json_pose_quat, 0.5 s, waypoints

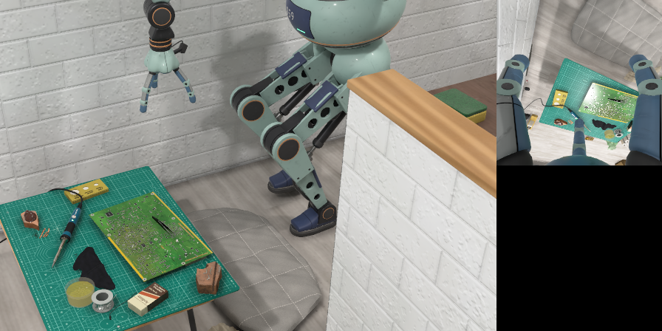R 421 -28 504, 0 0 -100, 0 100 0, 142, tips 0 -82 147, 71 41 147, -71 41 147. Base. Camera 978 1786 1526, -34 -76 -55, -92 40 1
{"arm": {"position": [0.421, -0.028, 0.504], "rotation": [0.000, 0.000, 1.000, 0.000], "gripper": 0.142, "thumb": [0.000, -0.082, 0.147], "index": [0.071, 0.041, 0.147], "middle": [-0.071, 0.041, 0.147]}, "base": [0.000, 0.000, 0.000]}

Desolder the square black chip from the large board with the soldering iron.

{"base": [0.011, 0.001, 0.004]}
